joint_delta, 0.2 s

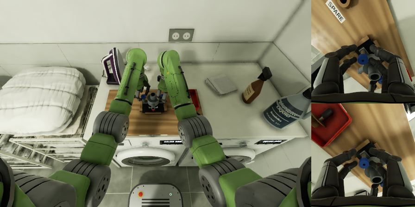R joints -16 22 43 47 121 147 -8, 592 -56 128, 0 0 -100, -81 59 0, 29, tips 18 -23 146, 18 22 146, -18 24 147, -18 -24 147. L joints -12 22 51 36 52 -138 -151, 607 84 129, 0 0 -100, 81 -59 0, 29, tips 18 23 147, 18 -22 146, -18 -24 147, -18 23 147. Torso joints 801. Base. Head 0 54. Camera 109 0 743, 58 0 -82, 0 -100 0

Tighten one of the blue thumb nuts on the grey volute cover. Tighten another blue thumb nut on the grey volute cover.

R506512521448532461233501t500500500i500500500m500500500r500500499 L501465570456490515782501t500500500i500500500m500500500r500500500 T499 B500500500
